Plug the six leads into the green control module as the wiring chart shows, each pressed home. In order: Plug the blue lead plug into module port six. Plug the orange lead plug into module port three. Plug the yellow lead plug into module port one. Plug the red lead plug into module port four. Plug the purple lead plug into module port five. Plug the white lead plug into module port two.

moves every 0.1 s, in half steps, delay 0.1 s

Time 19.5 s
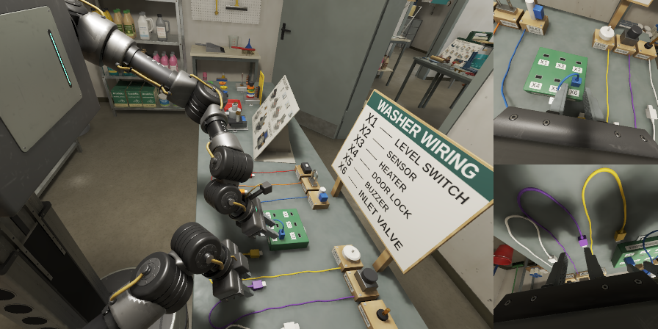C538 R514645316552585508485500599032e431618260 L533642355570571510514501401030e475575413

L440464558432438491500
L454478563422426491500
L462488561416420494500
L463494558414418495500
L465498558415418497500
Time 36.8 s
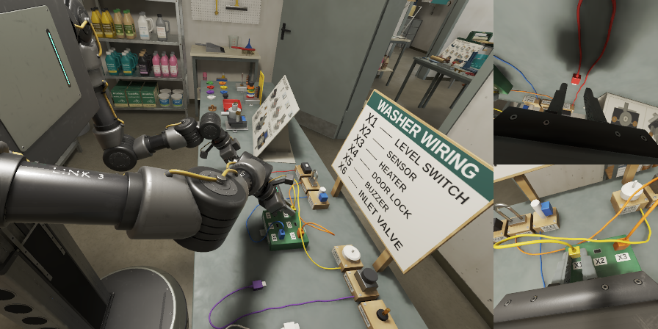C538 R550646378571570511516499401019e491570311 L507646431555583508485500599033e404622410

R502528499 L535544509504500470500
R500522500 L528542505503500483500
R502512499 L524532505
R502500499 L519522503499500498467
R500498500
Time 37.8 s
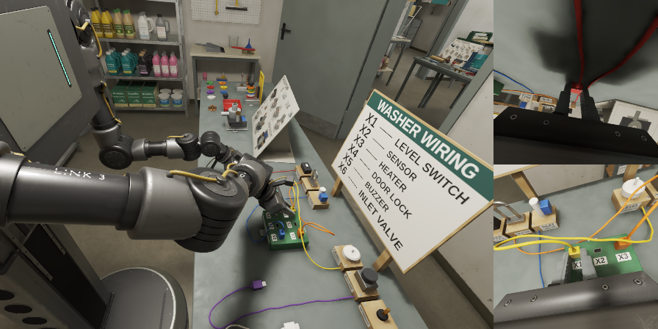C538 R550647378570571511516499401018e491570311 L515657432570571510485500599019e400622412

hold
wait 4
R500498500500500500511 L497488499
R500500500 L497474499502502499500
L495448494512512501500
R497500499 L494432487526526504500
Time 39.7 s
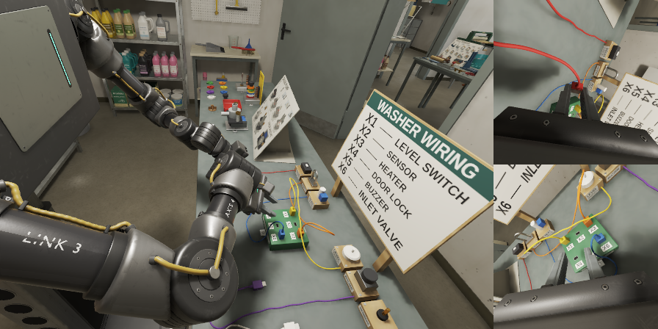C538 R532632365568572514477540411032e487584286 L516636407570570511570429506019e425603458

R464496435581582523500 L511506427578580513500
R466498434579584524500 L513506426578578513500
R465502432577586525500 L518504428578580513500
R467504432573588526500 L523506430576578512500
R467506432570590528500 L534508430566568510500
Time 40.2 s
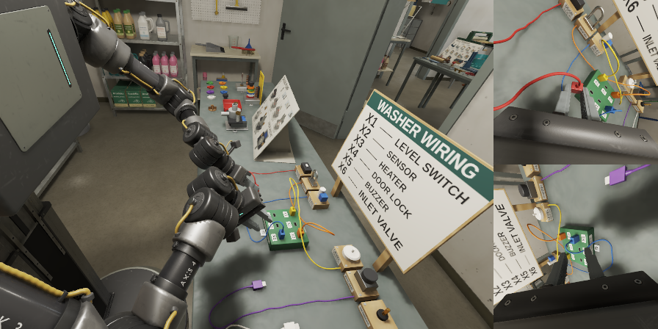C538 R523631349565574517426567490032e467603269 L519637389570570511549464420019e446593453

R468508433568592529500 L547506433552552507500
R470512433563594529500 L555506451531530506500
R471518432561594528500 L557504476
R473526435553590525500 L545502493e512498479
R477532440545584522500 L529500502
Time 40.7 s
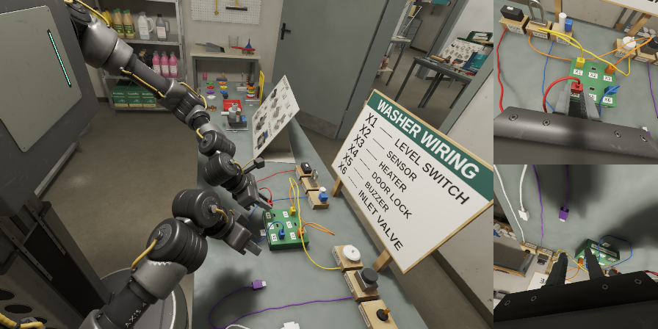C538 R515633332557581513444528578032e444616265 L530639376570570511514502401019e458590438

R486542449531562515500 L512504503
R494550463519538509500 L507504501
R501544478509518505500
R502530490 L500504500
hold
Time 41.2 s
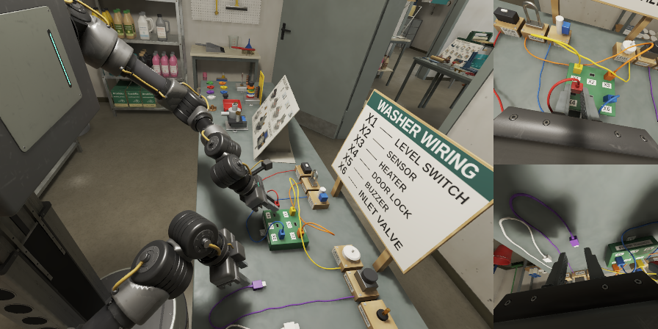C538 R512644321552585508485500599032e435617260 L535640376571570511514501401019e459590437

R501504502
R501500502
hold
hold
hold
hold
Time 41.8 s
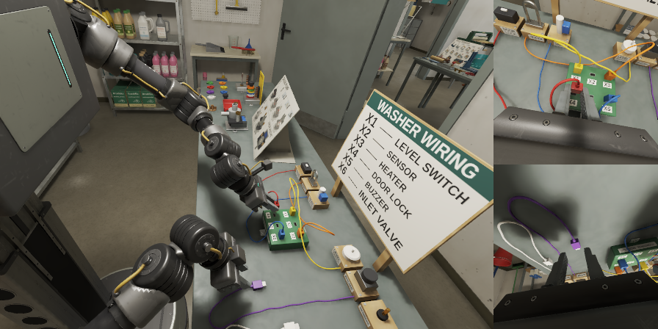C538 R512645321552585508485500599032e435617259 L535640376571570511514501401019e459590437

hold
hold
L502508499
L502514499
L500518500
L499518498
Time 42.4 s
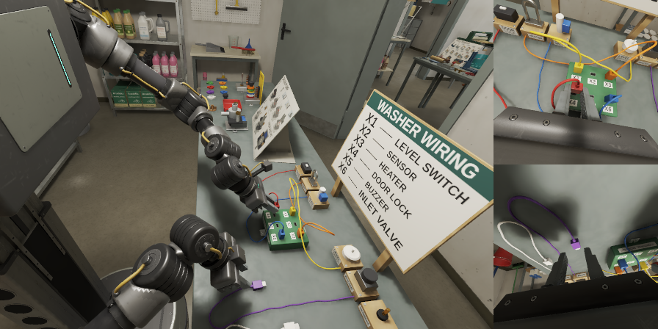C538 R512645321552585508485500599032e435617259 L535642376571570511514501401019e460590437

L499514498
L500512500
L500510500
L500512500
R505506502500498496500 L500514500
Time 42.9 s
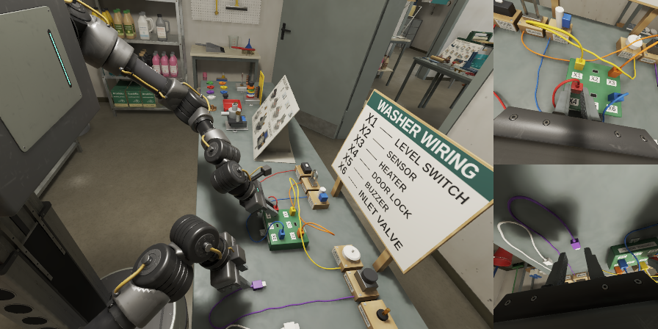C538 R512645321552585508485500599032e435617259 L535646376570570511514501401019e460589436

R511512504502498490500 L500520500
R520520504503498483500 L500522500501502502500
R522526505505496476500e595432420 L500524500
R524532500506496473500e594432440 L501528502
R525534497504496479500e553462476 L501526502500500504500
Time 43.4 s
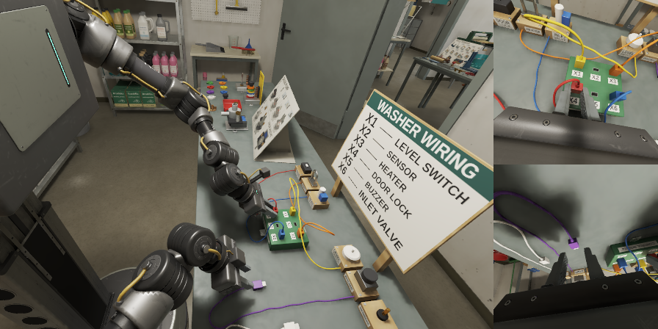C538 R515649322561579510484500599032e448608247 L535648376572569511514501401019e461588436

R526536499502498486500e514494502
R523532503501498493500 L501514502
R517524503501498497467 L500500500
R510512502 L500496500
L500494500
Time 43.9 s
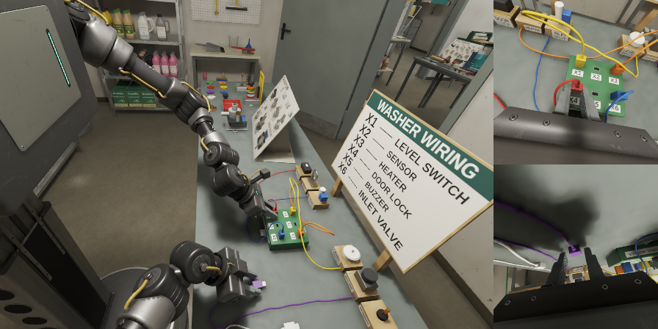C538 R521657322570571513482500598032e454605245 L535648376571570511514501401019e461589436

hold
hold
R500500500
hold
hold
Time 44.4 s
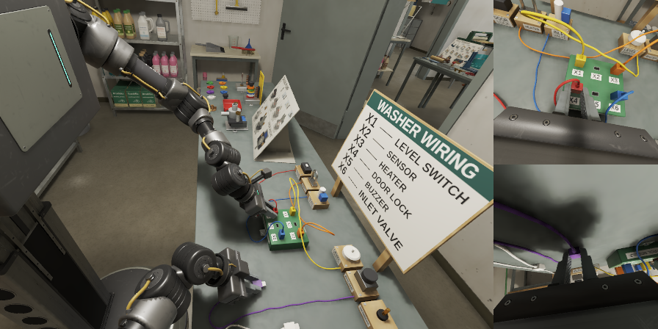C538 R521657322569571513481500598019e454605245 L535648376570571510514501401019e460589436

hold
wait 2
R500498500 L500494500499500498511
R500488500 L500496500
R503474501497498499500 L498500501
R506454504486488498500 L496506500502500499500
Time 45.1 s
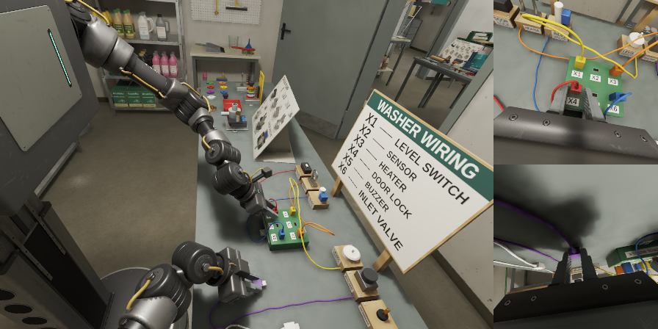C538 R521656322569571513481500598019e454605245 L535647376570571510514500401030e460589436

R509438509472474495500 L498502501
R509436516452452491500 L493494499
R507442521435434488500 L484484498
R504452529425424485500 L470466496
R501460537424424486500 L457452497
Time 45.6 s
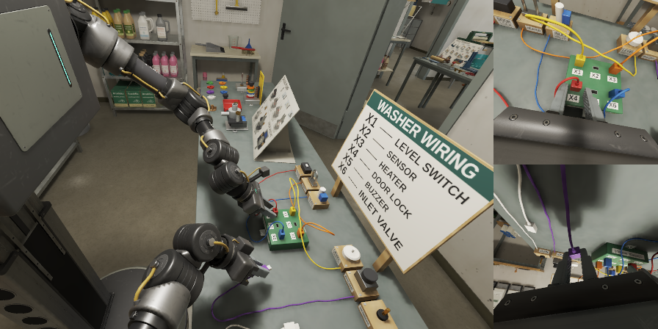C538 R523642325570570513449537578019e465597244 L533646376570571510514501401030e460589436

R500470544422424487500 L440442514
R499478551423424489500 L431438536500500500533
R498486554422424487500 L428442559
R496494554424424486500 L431450575
R498498554424424486500 L435458584
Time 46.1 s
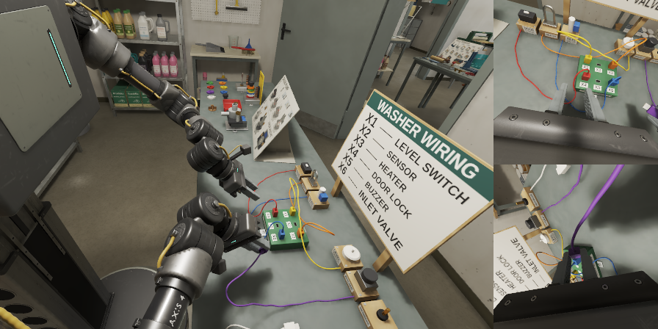C538 R523635337570570512430571493019e474594253 L517631383570571510513500401040e448596445

R496506554423424489500 L438464587
R499506555424424488500 L443468583e398528546
R500506555424424488500 L449472578
R505506555423424489500 L458478567
R511508554424426488500 L467482554
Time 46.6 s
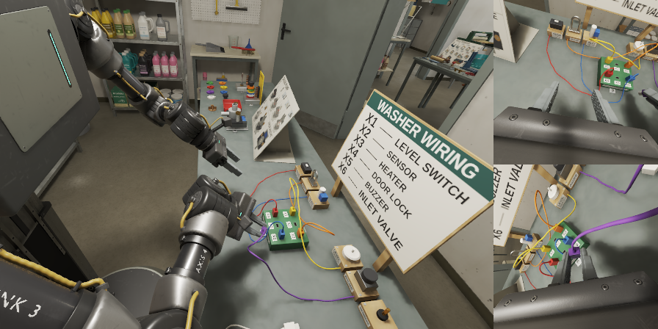C538 R523637351570570511471543415019e481592269 L503623404570571510513500401063e422605457

R524508557432434491500e542454584 L480488538
R536508556444446492500e546438582 L488492523
R548506544467468495500e537442562 L497496512
R553506529488488499500
R541502514
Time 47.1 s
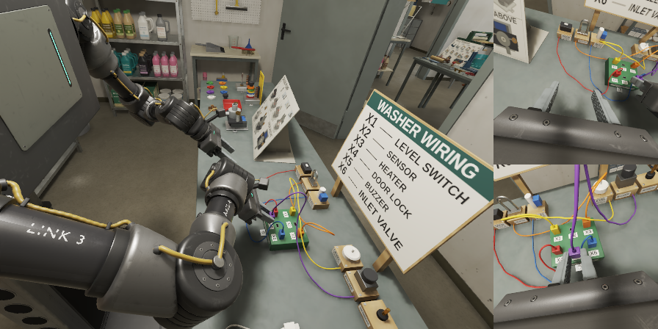C538 R532639364571570510515498401019e490580288 L499620411570570510514501401063e411607459

R527500506
R513502501
R507504501
hold
R500504500
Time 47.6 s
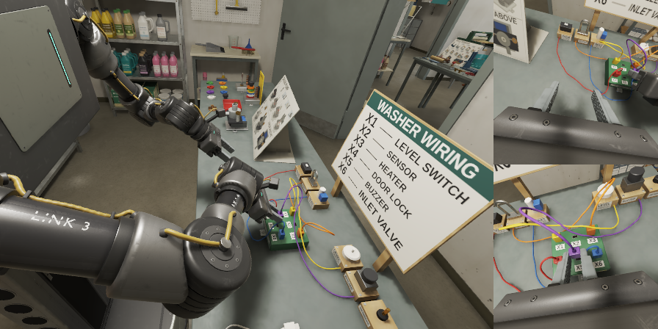C538 R537639366570570510516499401019e493576291 L499620411570570510514501401063e411607459

hold
hold
hold
R500508500
R499516498501500497500
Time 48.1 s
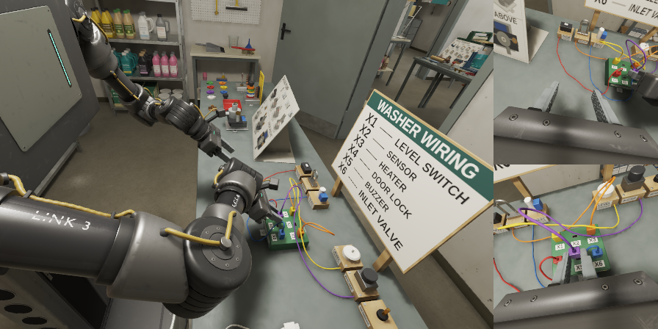C538 R537640366570570511516499401019e493576291 L499620411570570510514501401063e411607459

R499520498
R499518498
R500514500
R498512501
R498512501
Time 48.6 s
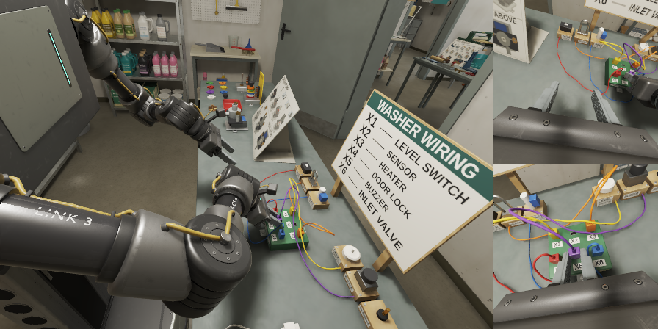C538 R537644365571569511516499401019e493575292 L499620410570570510514501401063e411607459

R500512500
R500516500
R500520500
R500526500
R500532500
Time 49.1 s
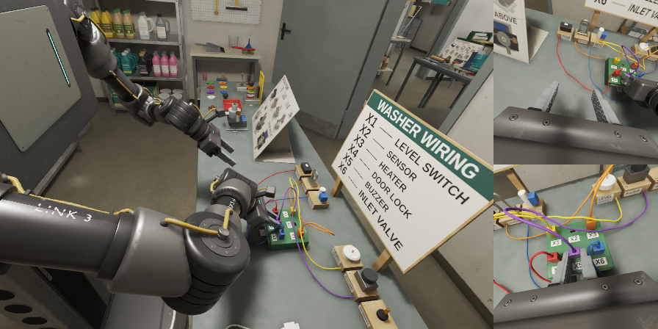C538 R537647365572568511515499401019e493575293 L498620410570570510514501401063e411607459

R500530500 L503502501
R500522500
R500510500
R500498500
R500496500
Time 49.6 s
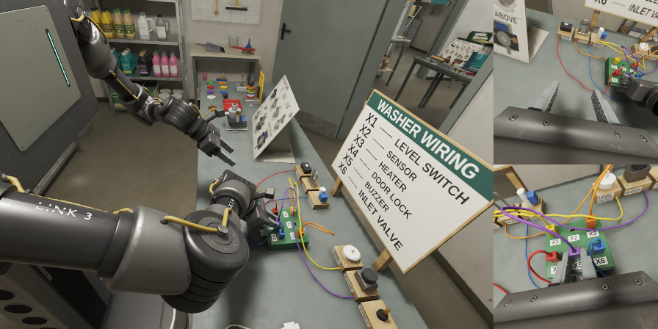C538 R537648365572568510515499401019e493575293 L498620410570570510514501401063e411607459

hold
hold
hold
hold
R500498500500500500511
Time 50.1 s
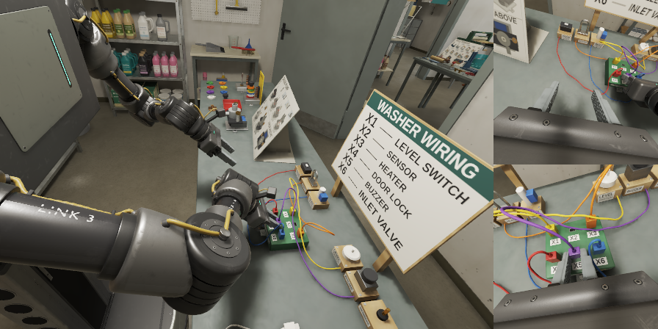C538 R537648365571570511516499401019e493576293 L499620410570570510514501401063e411607459

hold
hold
R497500499
R492494497
R480482496
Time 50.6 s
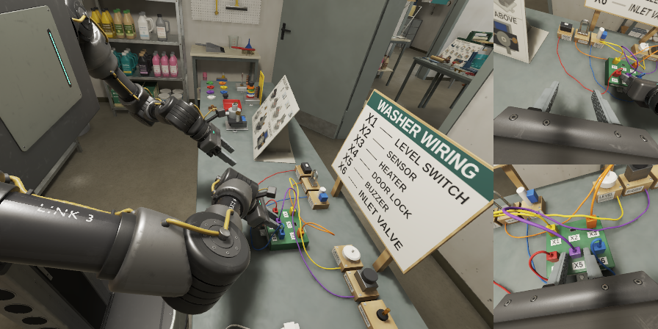C538 R536647365571570511516499401029e492576293 L498620411570570510514501401063e411607459

R464460492
R450444485503502501500
R450440457520522506500
R458448427542544512503
R477466410562566516500
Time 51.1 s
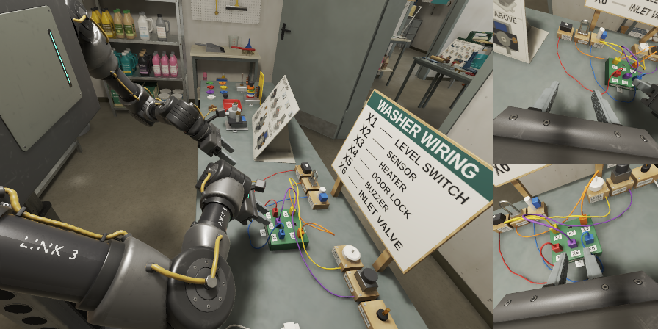C538 R526636360570571511507509401030e488584285 L498620411570570510514501401063e411607459

R491480412572580518500
R499492419574586519500
R500496423574588519500
R502498422574590519500
R502498422573590520500
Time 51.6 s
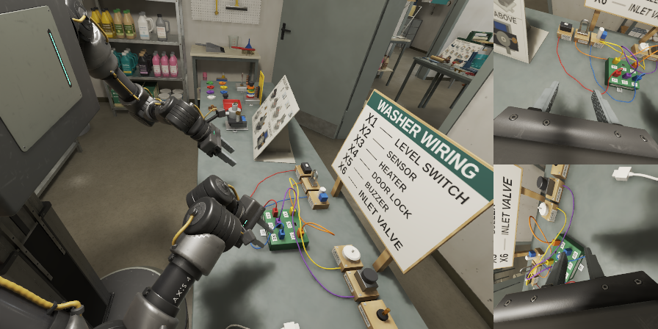C538 R525632339565576510442557443033e465605267 L499620411570570510514501401063e411607459

R504500421572590518500
R505502423570590519500
R507504422569594517500
R507508422567594518500
R509510423565596517500
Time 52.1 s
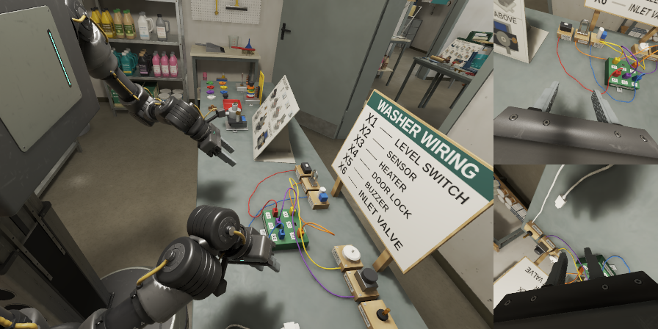C538 R526632319559580509423551539033e441617269 L498620410570570510514501401063e411607459

R509516423563596518500
R511522427558592518500
R514532433551582516500
R516540447535558510500
R517546460520536506500
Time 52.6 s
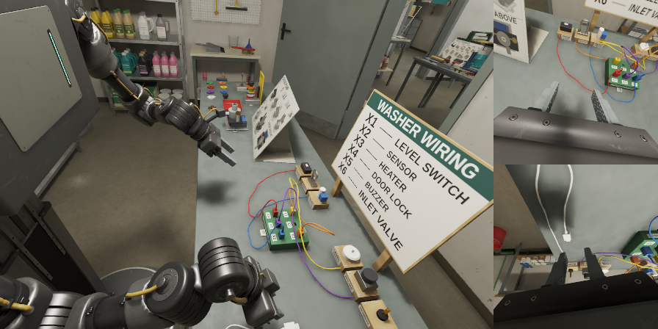C538 R528638301553585509474506596033e429621283 L498620410570570510514501401063e411607459

R513540476
R508528490502506499500
hold
R500504500
hold
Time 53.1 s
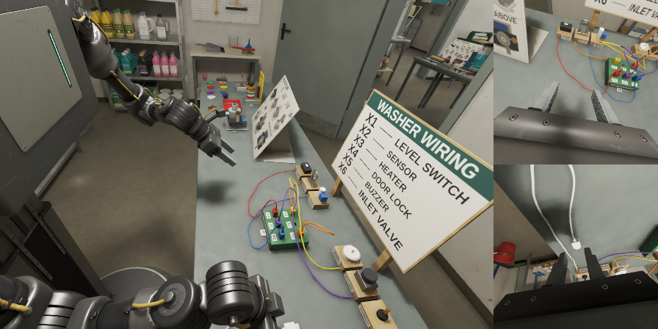C538 R531645297552585508485500599033e428621283 L499620410570570510514501401063e411607459

hold
hold
R504508500501500497500
R512516501502500490500
R524528505505498476500
R533538505506496464500
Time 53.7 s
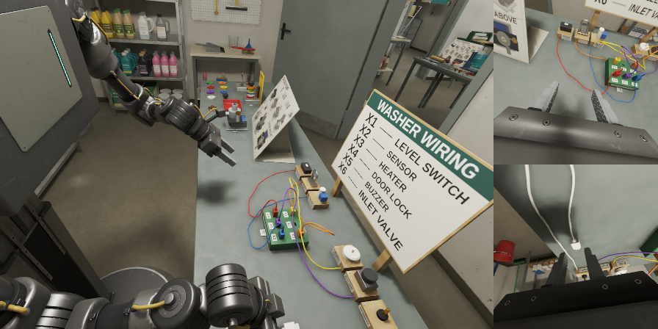C538 R533647297556582509485500599033e427621283 L498620411570570510514501401063e411607459

R530542504504498470500
R526538504503498481500
R520526504
R512518503501500497467
hold
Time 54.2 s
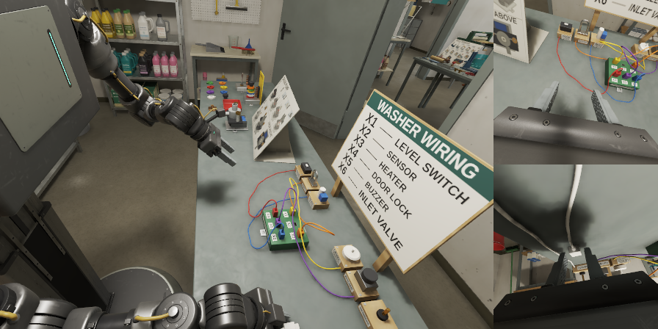C538 R539656298570571512483500599033e424622280 L498620410570570510514501401063e411607459

R500502500
hold
hold
hold
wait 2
R500488500
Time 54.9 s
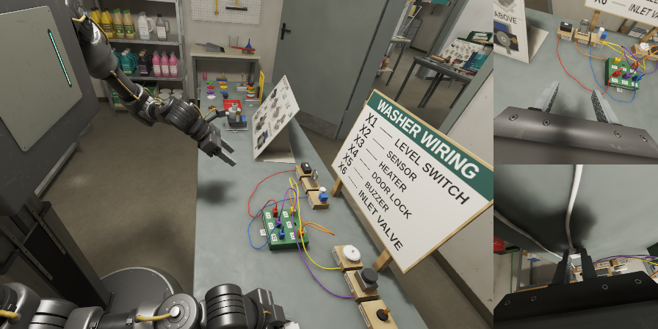C538 R539657298570571512484500599019e424622280 L499620410570570510514501401063e411607459

R500472500498498501500
R502446504491492500500
R502426510481482497500
R504414524459458492500
R506414537436436489500
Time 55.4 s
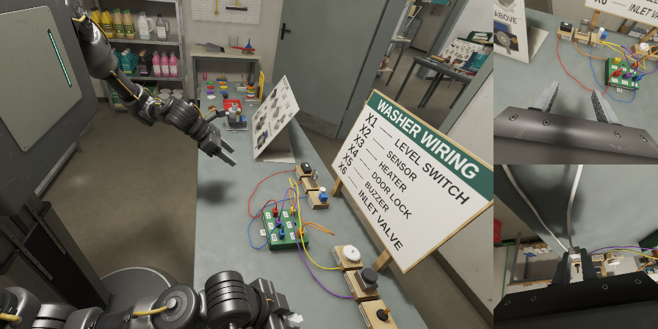C538 R540645300570571511475509596019e426621278 L498620411570570510514501401063e411607459

R508426551424422486500
R511440563422420487500
R512454576420418488500
R513464582420418488500
R513476586420418488500
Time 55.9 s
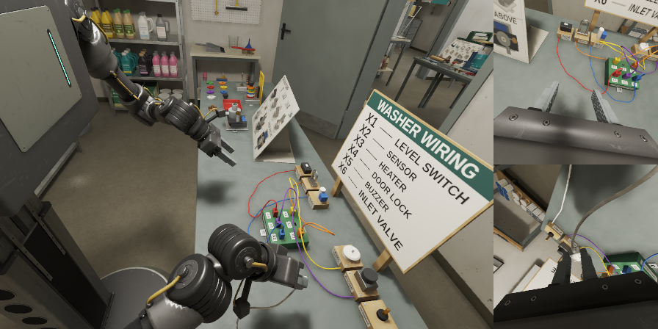C538 R542629315570570511431563536019e446613259 L498620410570570510514501401063e411607459

R512484589420420488500
R512490591420420488500
R512496589423420489500
R512502591421418490500
R512504589421420490500
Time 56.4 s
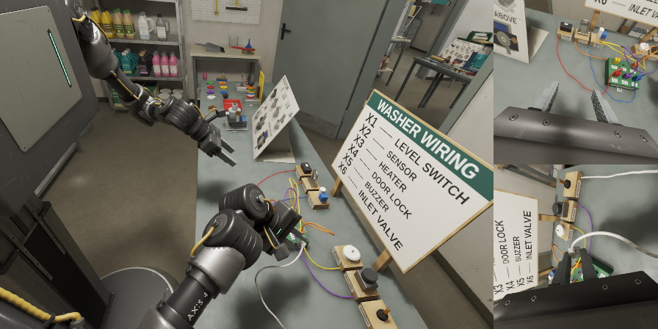C538 R545626337571570511447562442018e471599262 L499620410570570510514501401063e411607459

R512506589423422489500
R512510589423422491500
R512518591432432491500
R512526589447446493500
R509536568469468494500
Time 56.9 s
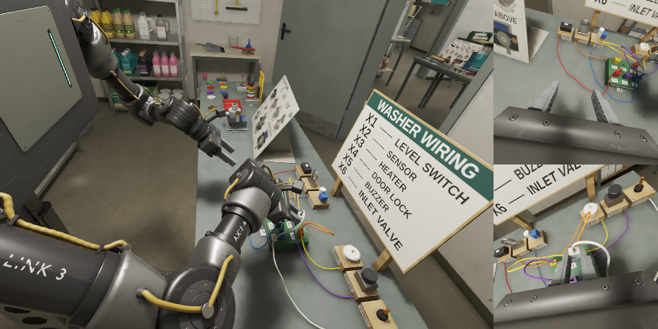C538 R548629359570570510506508401018e488584280 L499620410570570510514501401063e411607459

R504544544488486499500
R502540519
R502526504
R499518498
R497514499500500500500
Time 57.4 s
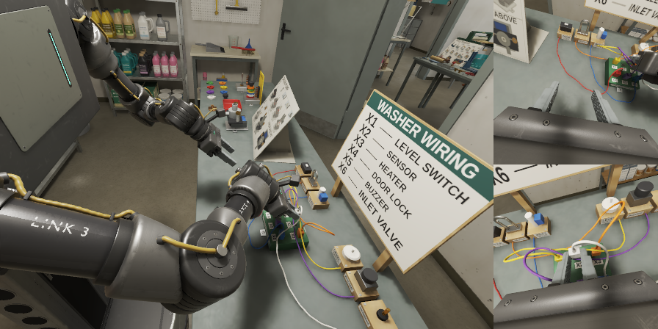C538 R550638367570570511516499401018e491578292 L499620410570570510514501401063e411607459

R498510501
R500506500
hold
hold
hold
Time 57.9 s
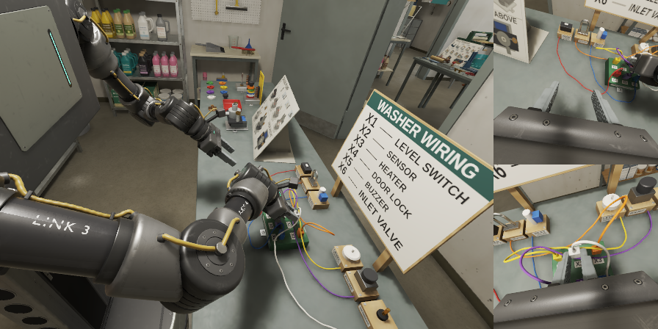C538 R550640368570570510516499401018e491579292 L498620411570570510514501401063e411607459

hold
R504498500
R512496501
R517496503
R520498504
R519500503
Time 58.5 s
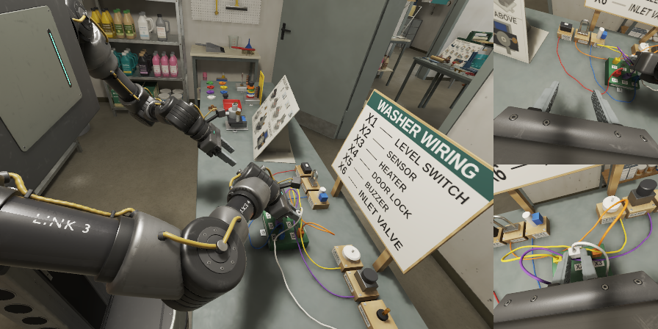C538 R552639368570571510516499401018e491578293 L498620410570570510514501401063e411607459

R514500502
R507500501
hold
R502498499
hold
hold
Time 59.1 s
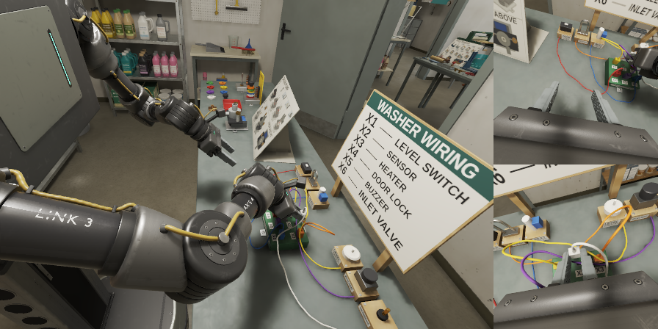C538 R555639368570570510516499401018e492577295 L498620410570570510514501401063e411607459

hold
R498508501
R497514499501500502500
R499520498
R500518500
R497516499
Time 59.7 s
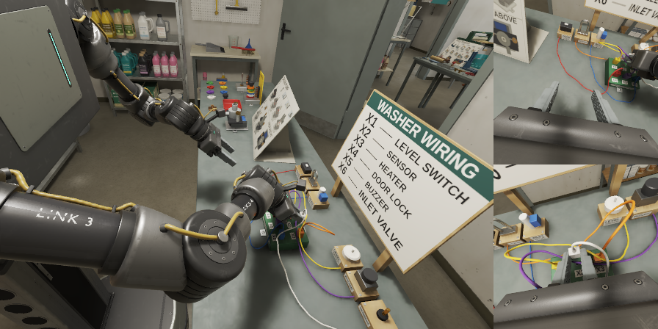C538 R555642368570571511516499401018e491577295 L498620411570570510514501401063e411607459

R493510499
R490506498
R488502497
R488502497
R488500499
